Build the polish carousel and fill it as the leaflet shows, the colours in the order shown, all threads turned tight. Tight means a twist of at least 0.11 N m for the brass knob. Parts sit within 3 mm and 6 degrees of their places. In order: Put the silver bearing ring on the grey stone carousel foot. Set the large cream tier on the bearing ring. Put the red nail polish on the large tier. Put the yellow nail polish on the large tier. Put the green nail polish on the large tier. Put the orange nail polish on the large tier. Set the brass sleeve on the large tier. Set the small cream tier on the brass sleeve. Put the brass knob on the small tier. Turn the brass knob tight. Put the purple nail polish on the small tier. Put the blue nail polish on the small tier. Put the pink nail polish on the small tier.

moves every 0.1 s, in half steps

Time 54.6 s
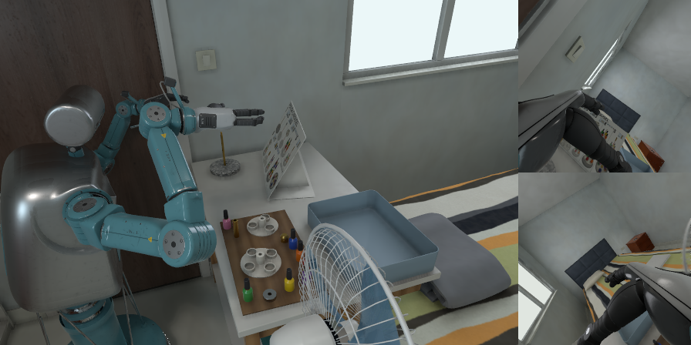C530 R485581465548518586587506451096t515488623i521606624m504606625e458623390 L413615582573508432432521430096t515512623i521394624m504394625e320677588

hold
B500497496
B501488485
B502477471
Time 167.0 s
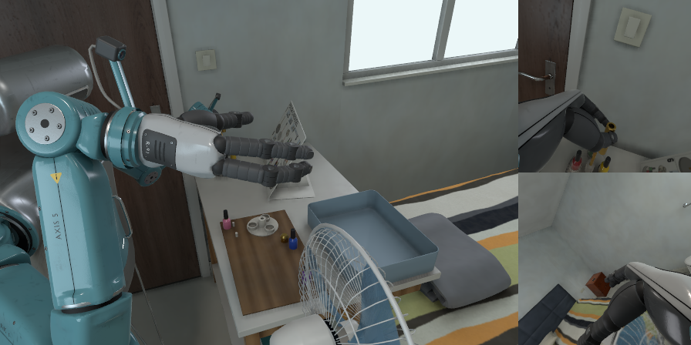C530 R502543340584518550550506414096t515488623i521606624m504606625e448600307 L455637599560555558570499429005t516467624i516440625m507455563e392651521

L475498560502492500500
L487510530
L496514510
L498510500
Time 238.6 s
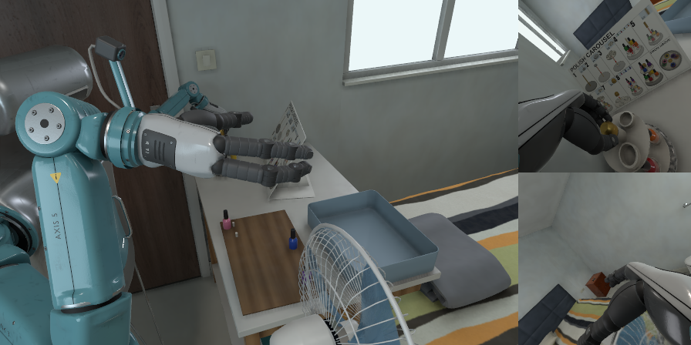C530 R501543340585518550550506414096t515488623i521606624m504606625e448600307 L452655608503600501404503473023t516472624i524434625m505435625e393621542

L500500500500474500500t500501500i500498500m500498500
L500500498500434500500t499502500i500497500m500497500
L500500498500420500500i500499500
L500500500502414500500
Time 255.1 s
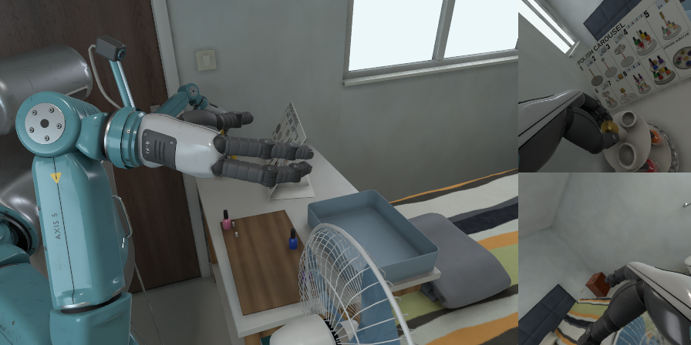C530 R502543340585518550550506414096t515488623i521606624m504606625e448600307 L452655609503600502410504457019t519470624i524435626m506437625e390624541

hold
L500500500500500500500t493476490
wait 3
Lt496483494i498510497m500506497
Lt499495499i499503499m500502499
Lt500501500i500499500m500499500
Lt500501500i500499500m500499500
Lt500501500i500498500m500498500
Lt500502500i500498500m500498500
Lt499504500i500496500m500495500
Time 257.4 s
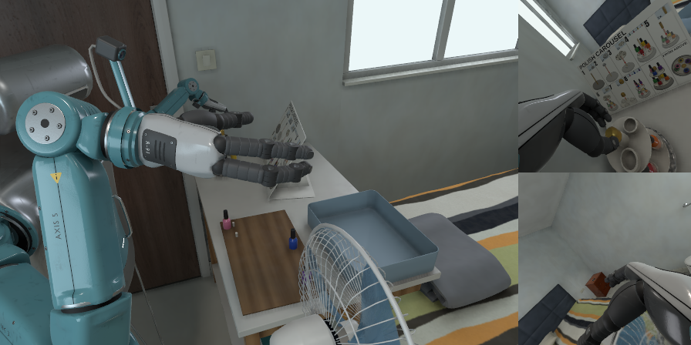C530 R502543340585518550550506414096t515488623i521606624m504606625e448600307 L453649607503600501410503457029t515475624i524432625m507431625e390622542

L529468436490502498500t500497500i500501500m500501500
L537492415484504496500t500492498i500503499m499504499
L542510403482504496500t500501500i500499500m500500501
L544516401482504494500m500499501
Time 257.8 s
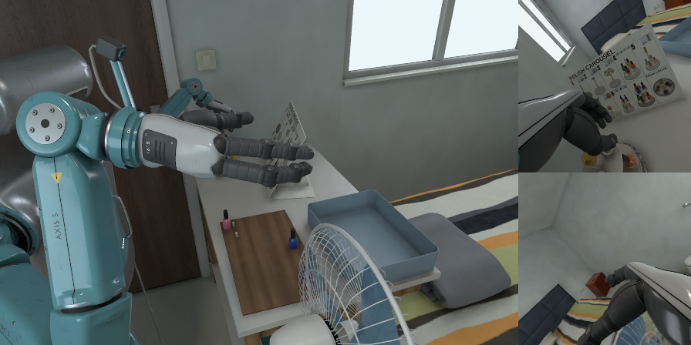C530 R502543340585518550550506414096t515488623i521606624m504606625e448600307 L461646588506599491409502459024t515471623i524433625m506433625e390628539

L544520403484506494500i500498501
L544522403484506496500
L544522403482504496500
L544520403482504496500
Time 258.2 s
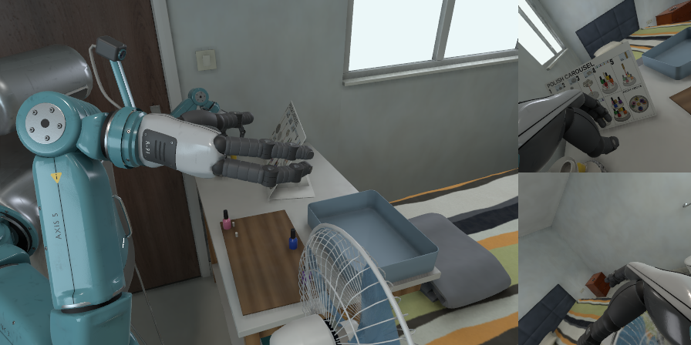C530 R502543340585518550550506414096t515488623i521606624m504606625e448600307 L470651567509597479408500462028t515475624i524432626m506432626e392637533

L544520403482504494500
L544520403482506494500
L542522403482506496500
L542520403484504496500
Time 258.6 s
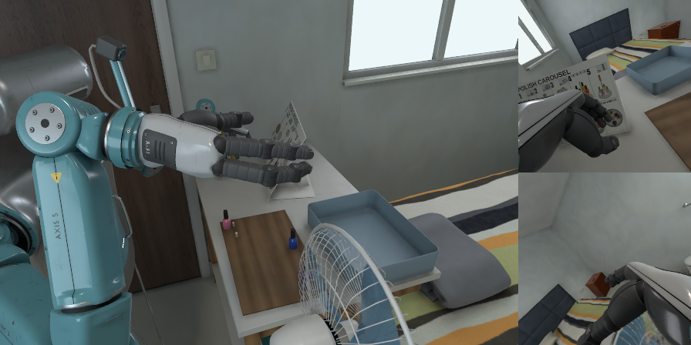C530 R502543340585518550550506414096t515488623i521606624m504606625e448600307 L480655545511594467406499465028t515475624i524432626m506432626e395645527

L544520403484504494500
L544520403484504494500
L544522403482506496500
L544522403482504496500
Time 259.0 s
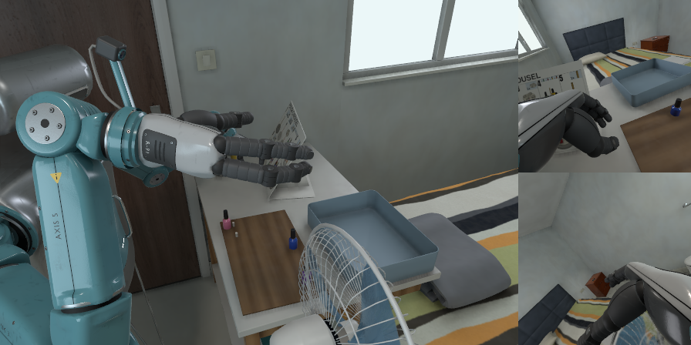C530 R502543340585518550550506414096t515488623i521606624m504606625e448600307 L489659524513589456405499468028t515475624i524432626m506432626e399651519

L544522403484504494500
L544520403484504494500
L542520403484504496500
L544520403484504496500
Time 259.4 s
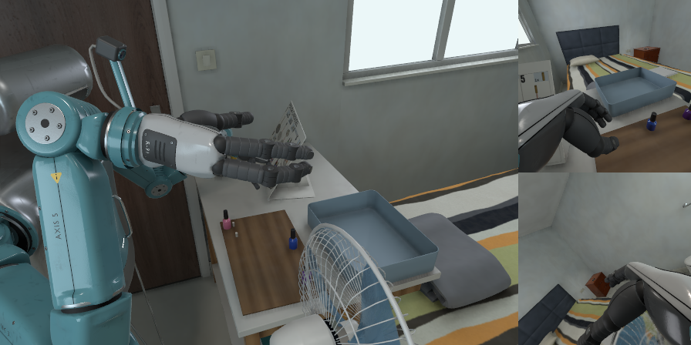C530 R502543340585518550550506414096t515488623i521606624m504606625e448600307 L498663503515583446404498471028t515475624i524432626m506432626e405656510

L544522403484506494500e527522440
L544522403484504494500
L544522403484504494500
L542522403484504496500
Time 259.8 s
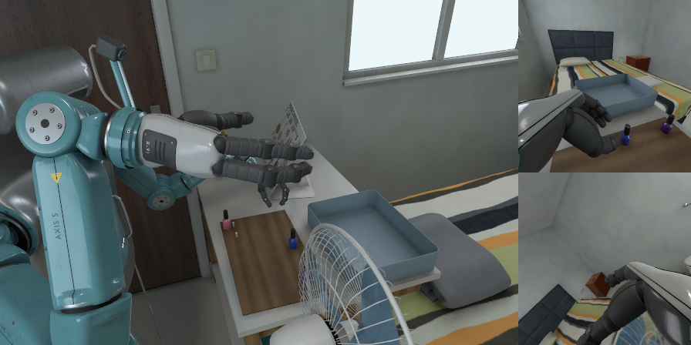C530 R502543340585518550550506414096t515488623i521606624m504606625e448600307 L506667485516576437403499474028t515475624i524432626m506432626e410660497

L542520403484504496500
L544520403484504496500e521502462
L544520401484504494500e520498480
L542522405484504494500e520496484
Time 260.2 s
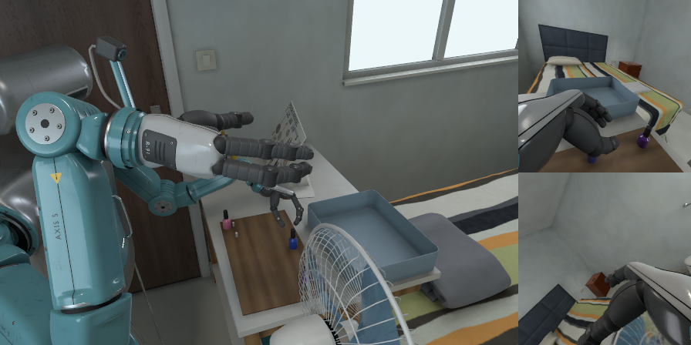C530 R502543340585518550550506414096t515488623i521606624m504606625e448600307 L517672461516567427402499478028t515475624i524432626m506432626e415661489

L535520419486502496500e520492490
L529514434488502496500e520490500
L519510458492502498500e514492506
L510508478e508494504
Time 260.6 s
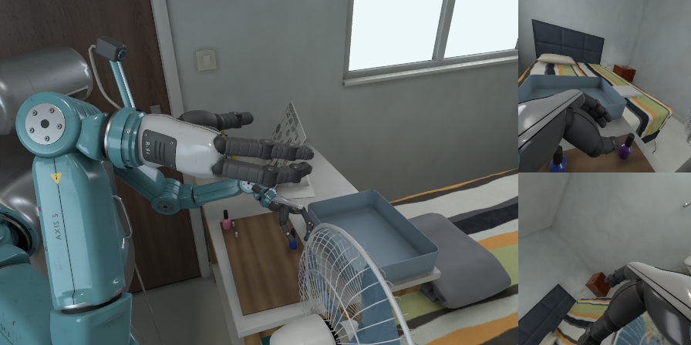C530 R502543340585518550550506414096t515488623i521606624m504606625e448600307 L522674449515561422402500480028t515475624i524432626m506432626e419659488

L506502490498500498500e504496502
L502500496
L500502498
hold
